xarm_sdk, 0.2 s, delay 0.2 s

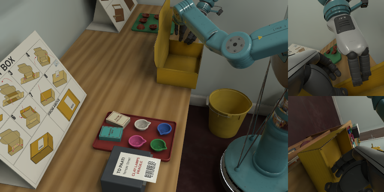R 498 -124 84, 46 3 -89, -4 100 1, 24, tips 16 27 125, 21 67 125, 4 67 125. L 536 -95 114, 4 -17 -98, -25 95 -18, 29, tips 15 -24 124, 21 -68 125, 4 -70 125. Base. Camera 444 1048 700, 17 -75 -64, -98 -22 0
right.set_servo_cartesian([497.5, -123.6, 83.7, 179.5, 27.3, -177.9])
right.set_gripper_position(215)
right.move_thumb(15.5, 27.5, 124.5)
right.move_index(21.5, 66.7, 125.4)
right.move_middle(4.2, 66.7, 125.0)
left.set_servo_cartesian([536.1, -95.0, 114.0, -169.9, -0.1, -165.1])
left.set_gripper_position(259)
left.move_thumb(15.3, -24.4, 124.4)
left.move_index(21.3, -67.5, 125.0)
left.move_middle(4.0, -69.8, 125.4)
base.move(0.0, 0.0, 0.0)

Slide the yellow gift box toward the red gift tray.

right.set_servo_cartesian([497.2, -124.2, 42.6, 180.1, 27.9, -177.6])
right.set_gripper_position(214)
right.move_thumb(15.7, 27.9, 124.6)
right.move_index(21.5, 66.7, 125.3)
right.move_middle(4.2, 66.8, 125.0)
left.set_servo_cartesian([536.5, -94.8, 114.5, -169.9, -0.1, -165.1])
left.move_thumb(15.4, -24.4, 124.4)
left.move_index(21.5, -68.5, 125.2)
left.move_middle(4.0, -70.2, 125.5)
base.move(0.0, 0.1, 0.0)
